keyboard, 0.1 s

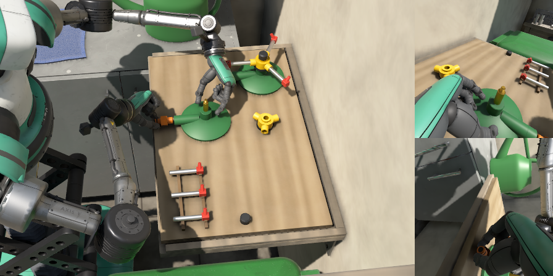R -130 1154 925, 62 79 3, -4 0 100, 4, tips 15 31 124, 17 55 126, 7 45 63, -10 43 56, -22 41 51. L 15 1130 960, -42 69 -59, -81 0 59, 33, tips 15 -14 124, 15 -80 126, 6 -44 75, -10 -40 66, -22 -39 60. Base. Camera 1191, 1 80 60, 100 -1 0

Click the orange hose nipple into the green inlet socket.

R> d3 w1 x4 L> a2 f1
